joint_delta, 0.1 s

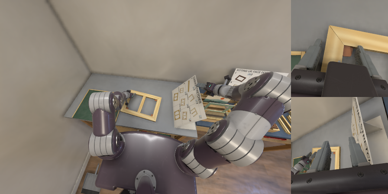R joints 35 16 32 95 -98 -46 -91, 525 -316 348, 69 39 -62, 4 -87 -50, 40. L joints 13 58 78 9 119 16 -136, 607 259 28, 69 -9 -71, -14 -99 -1, 74. Torso joints 884. Base. Camera 14 10 888, 55 9 -83, 15 -99 0

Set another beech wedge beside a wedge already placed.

R500489511492492499511500 L500430522548499500500500 T496 B500500500
